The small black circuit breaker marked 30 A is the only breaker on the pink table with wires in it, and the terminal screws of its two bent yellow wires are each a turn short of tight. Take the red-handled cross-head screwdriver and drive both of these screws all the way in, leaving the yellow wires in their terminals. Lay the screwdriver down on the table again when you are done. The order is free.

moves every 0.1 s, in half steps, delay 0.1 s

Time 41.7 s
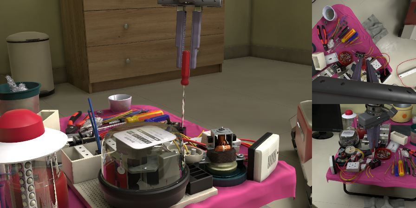C516 R513537449491599490596506474016

hold
hold
R504528499502498503500
R504526499502496503500
R504522502502494503500
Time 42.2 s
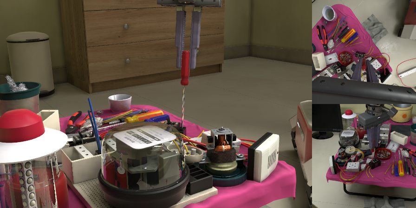C516 R513537449492599491597506475016

R504514502501494502500
R505498504501496502500
R505482504501492502500
R503478501505460504500
R497480495509422506500
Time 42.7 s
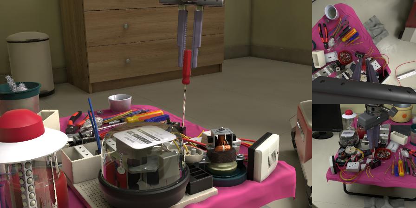C516 R513536450491599491598508481016

R497488495512402506500
R494492495511398505500
R494496495509398506500
R494496495509398506500
R495496493509398506500
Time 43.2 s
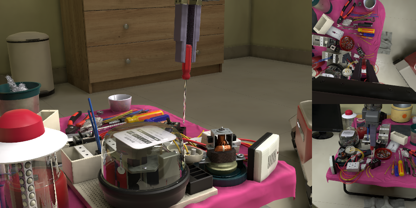C516 R512533449492599493581511558016

R497496492508398504500
R498498494508398504500
R497496492508398504500
R499496491508398504500
R498496494508398504500
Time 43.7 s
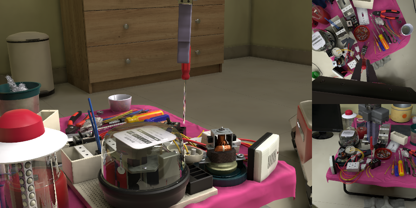C516 R511533447494600494502506600016

R498498494505398504500
R501498494507396503500
R501498494507396503500
R502496496507398503500
R505498497504398502500
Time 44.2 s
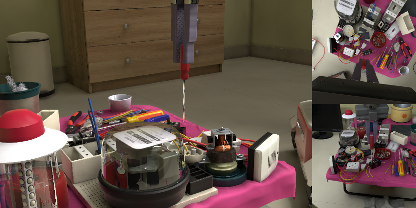C516 R511533445496600496422499562016

R502496496504398502500
R502498496504396502500
R503496498506396501500
R502498499504398499500
R502496499503398501500
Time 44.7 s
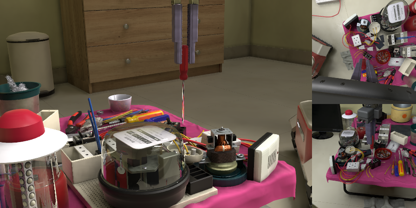C516 R512533444498600498406497466016

R501498502503398501500
R501496502503396501500
R499498503502396499500
R499498503502398499500
R499498503502400499500
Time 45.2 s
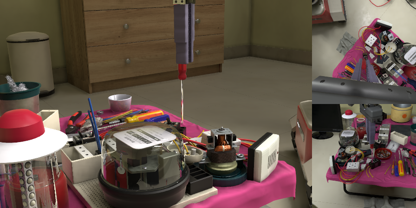C516 R512533445499600499461499408016

R498500501502426499500
R498504501500464500500
R500506500500492500500
hold
hold
